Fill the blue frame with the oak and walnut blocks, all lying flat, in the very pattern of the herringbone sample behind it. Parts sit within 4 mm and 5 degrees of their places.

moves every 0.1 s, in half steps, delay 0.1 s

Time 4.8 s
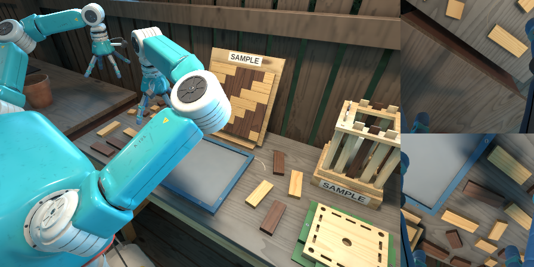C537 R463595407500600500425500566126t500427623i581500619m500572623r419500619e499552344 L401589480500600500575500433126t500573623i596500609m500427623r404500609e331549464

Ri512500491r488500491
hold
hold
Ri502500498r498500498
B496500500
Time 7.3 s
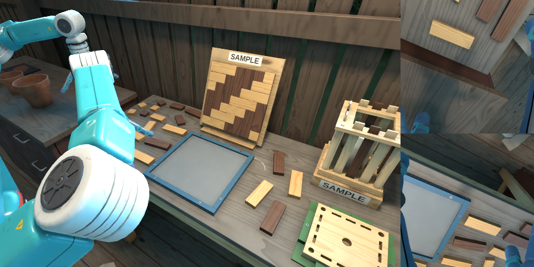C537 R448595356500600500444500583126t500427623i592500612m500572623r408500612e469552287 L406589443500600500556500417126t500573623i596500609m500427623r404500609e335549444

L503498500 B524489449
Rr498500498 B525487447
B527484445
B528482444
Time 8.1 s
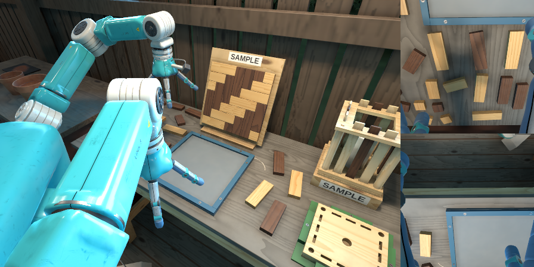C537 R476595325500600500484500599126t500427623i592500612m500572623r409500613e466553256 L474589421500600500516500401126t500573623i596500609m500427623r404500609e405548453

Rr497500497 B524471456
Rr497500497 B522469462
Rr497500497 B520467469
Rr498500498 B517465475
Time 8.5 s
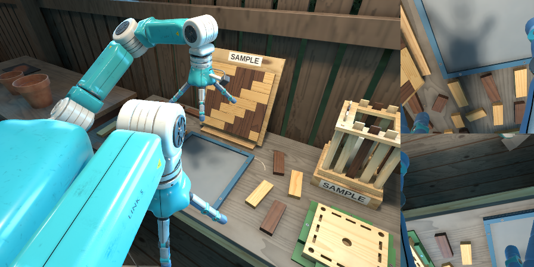C537 R486595306500600500505500600126t500427623i592500612m500572623r407500612e459553239 L505589400500600500495500400126t500573623i596500609m500427623r404500609e449548444

L497498500 B514463483
B510462492
Rr498500498 B506460501
Rr496500496 B503459511
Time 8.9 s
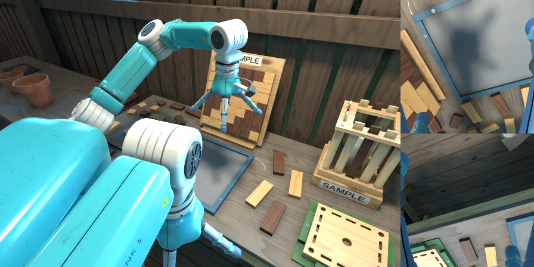C537 R489595297500600500515500599126t500427623i592500612m500572623r408500613e456553232 L517589389500600500485500401126t500573623i596500609m500427623r404500609e466548439

B501459520
L495496504 B500459526
B502460530
B505461537
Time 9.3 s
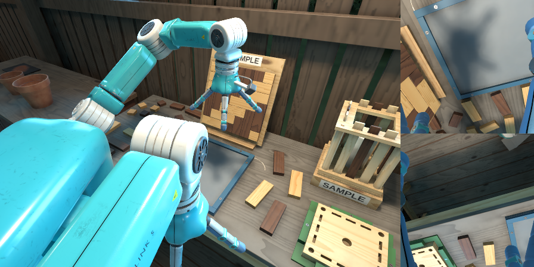C537 R491595300500600500511500599126t500427623i592500612m500572623r408500612e460552234 L515589393500600500489500401126t500573623i596500609m500427623r404500609e463548441

R503498500 B508461557
L499498504 B510463576
B512465586
R499498502 L499498502 B513468592
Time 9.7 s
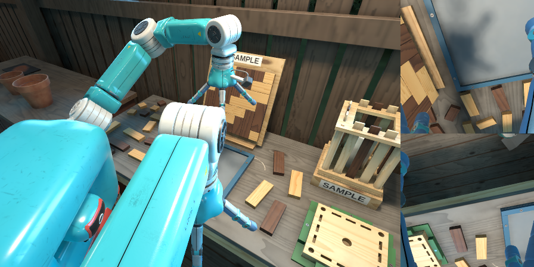C537 R498595309500600500501500600126t500427623i592500612m500572623r408500612e472553239 L513589404500600500499500400126t500573623i596500609m500427623r404500609e457549445

R502500501 B515470599
B516473603
L499498502 B517477604
R500498500 B518480605
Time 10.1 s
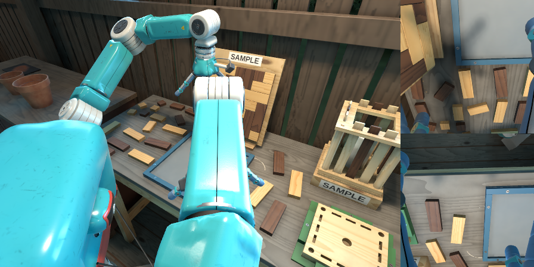C537 R506595329500600500480500598126t500427623i592500612m500572623r408500612e495553255 L500589425500600500520500402126t500573623i596500609m500427623r404500609e438549453

B518483603
L500498500 B518486600
B518490594
R499498502 B517492585
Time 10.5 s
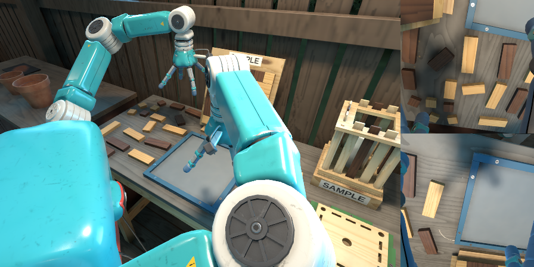C537 R510595352500600500458500591126t500427623i592500612m500572623r408500612e516553278 L483589444500600500542500409126t500573623i596500609m500427623r404500609e415549457

B515495573
B513497558
L501498498 B511500542
R501498498 B509501528
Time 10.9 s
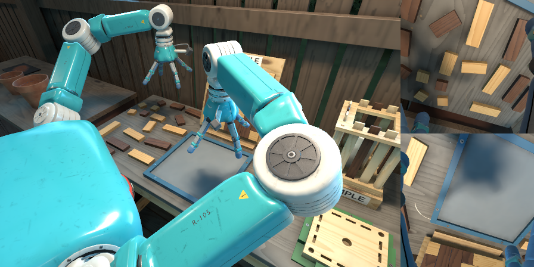C537 R509595370500600500443500582126t500427623i592500612m500572623r408500612e530552300 L466589456500600500557500418126t500573623i596500609m500427623r404500609e396549457

L501496498 B506502515
R499496494 L500496497
hold
hold
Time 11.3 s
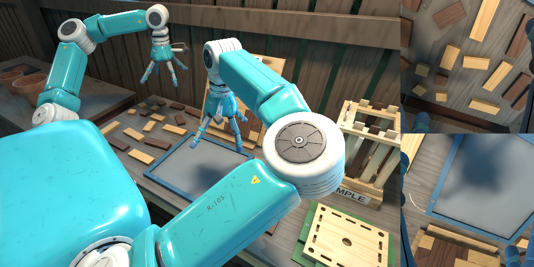C537 R510595374500600500439500580126t500427623i592500612m500572623r408500612e533552306 L463589458500600500561500420126t500573623i596500609m500427623r404500609e392549456

hold
hold
hold
R511498498500496500500t500502500m500499500 L489498509t500498500m500502500 B500500500
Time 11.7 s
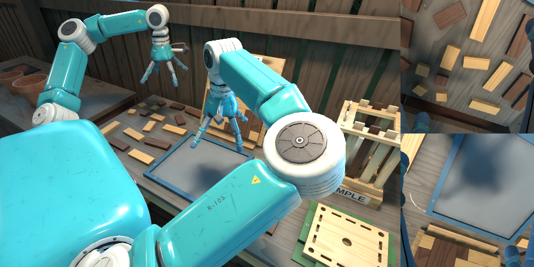C537 R510595375500600500439500580126t500427623i592500612m500572623r408500612e534553306 L463589459500600500561500420126t500573623i596500609m500427623r404500609e392549456

R527498497500492500500t500510500m500490500 L478498521t500490500m500510500
R538500495500490500500t500512500m500488500 L469502529t500488500m500512500
R545502496500490500500t500511500m500489500 L464504533t500489500m500511500
R548506495500490500500t500508499m500490499 L461508536t500492500m500511500
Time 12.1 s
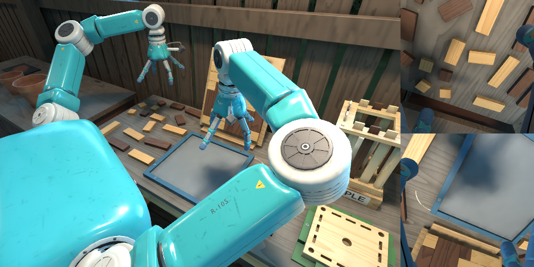C537 R517595374499600500435500576112t500438623i592500612m500562624r408500612e535554305 L458590464500600500561500420111t500562623i596500609m500438624r404500609e388550457

R548510495501490498500t500506500m500489500 L461512536t500494500m500511500
R548512495501490498500t500505500m500489500 L461516536500502500500t500495500m500511500
R548512495500490500500t500505500m500488500 L464518536t500495500m500511500
R547516497498490499500t500507500m500489500 L464520536t500494500m500511500
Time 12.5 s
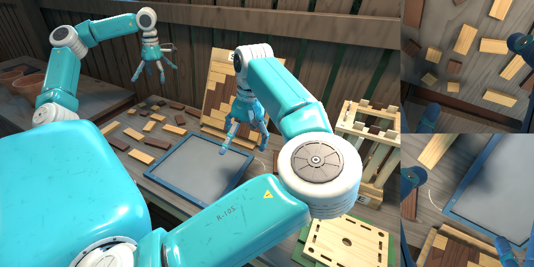C537 R528598373500600500429500571092t500445623i592500612m500551623r408500612e538558302 L450593472500600500560500420091t500555624i596500609m500450623r404500609e381554459

R545518496498490499500t500507500m500489500 L465522534t500493500m500511500
R542520496500490500500t500508500m500488500 L467524533t500492500m500512500
R542522496501490498500t500508500m500488500e509514491 L468526531t500492500m500512500
R542524496501492498500t500508500m500489500e507512493 L468530531t500492500m500511500
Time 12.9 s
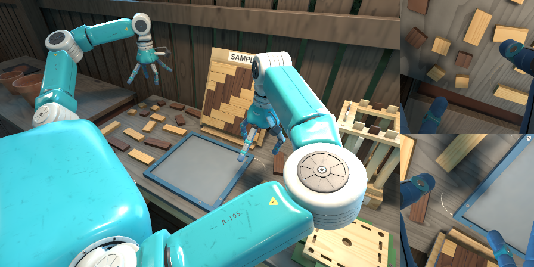C537 R539604373500600500423500564068t500455623i592500612m500536624r408500612e541563301 L442600481500600500560500420067t500545624i596500609m500464624r404500609e373559460

R541524495500492500500t500511500m500494500 L468530531t500490500m500506500
R541526495500490500500t500512500m500496500 L469532529t500488500m500505500
R540528496500490500500 L470532528t500493499m500502499
R537528497500490500500t500502499i503500498m500494498r497500497 L473534527t500498499i499500501m500506498r501500501
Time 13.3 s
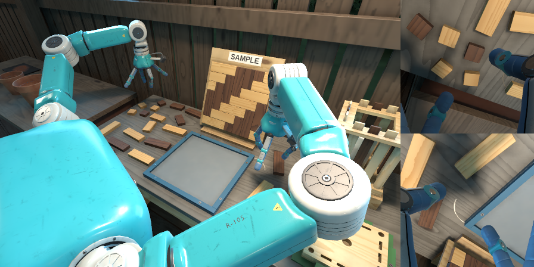C537 R547609372500600500419500559050t500466623i592500612m500530623r408500612e542566300 L436607487500600500560500420050t500534624i596500609m500471624r404500609e370562461

R537528497501490498500t500503500i504500496m500499500r496500496 L473534527t500496500i501500499m500501500r500500499
R537532497501490498500t500503499i503500497m500496499r496500497 L473536527t500496499i500500499m500504499
R535532496498490499500i500500499m500497499r498500498 L471536526500502500500i499500501r501500501e487506498
R535532496500490500500t500502500i502500499m500501500r496500496 L474538526t500498500i501500499m500498500r498500498
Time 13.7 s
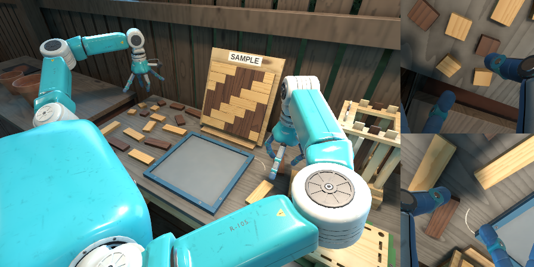C537 R556617372500600500415500553043t500470623i595500609m500526623r407500611e544570300 L430615493500600500560500420042t500530623i595500610m500474623r406500611e366565461

R534532497501490498500 L475538524t500499501i503500497m500497501
R535534496501492498500m500503501 L475540524501500498500i503500497
R532534496500490500500 L475540524r497500497
R530532497500490500500 L476538522i503500497r498500498
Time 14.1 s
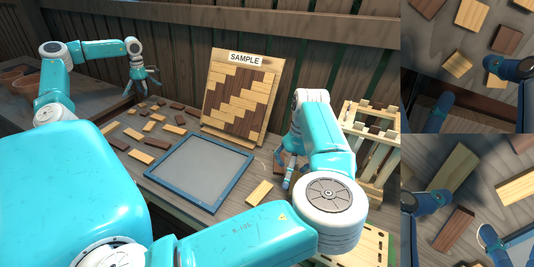C537 R564625371500600500411500546043t500472623i596500608m500527623r404500608e545575300 L425624499500600500559500419043t500529623i594500610m500472623r407500611e363567461

R527530497500490500500e501512506 L479534519
R522524496500490500500 L482528514
R516514499501492498500 L487520511r498500498
R507508497 L494508505
